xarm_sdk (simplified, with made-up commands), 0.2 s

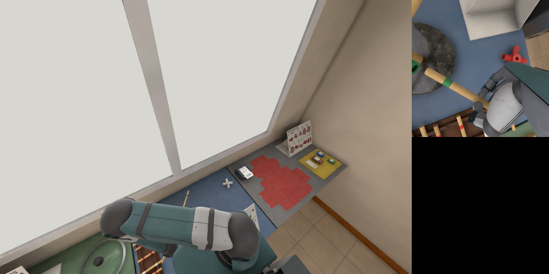R 261 249 156, 56 41 -72, -62 -36 -69, 1, tips 18 34 106, 19 57 107, 7 44 64. Base. Camera 13 133 1166, 65 -35 -67, -48 -88 0
arm.set_servo_cartesian([260.9, 249.2, 155.6, -135.9, 3.0, -57.0])
arm.set_gripper_position(11)
arm.move_thumb(17.7, 34.4, 106.3)
arm.move_index(18.7, 56.7, 106.9)
arm.move_middle(6.5, 44.5, 64.4)
base.move(0.0, 0.0, 0.0)

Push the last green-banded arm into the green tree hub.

arm.set_servo_cartesian([270.7, 241.2, 150.2, -136.2, 2.6, -56.3])
arm.set_gripper_position(5)
arm.move_thumb(17.7, 37.6, 104.7)
arm.move_index(19.5, 53.0, 104.5)
arm.move_middle(6.5, 44.6, 64.4)
base.move(0.1, 0.0, 0.0)
